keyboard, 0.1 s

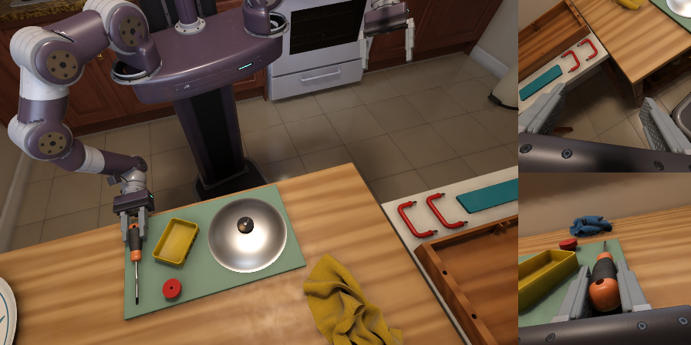R -361 661 289, 26 6 -96, -97 0 -26, 33. L 304 419 647, 3 71 -70, -85 40 36, 94. Base. Camera 693, -4 81 59, 100 5 0

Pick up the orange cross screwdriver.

R> x33
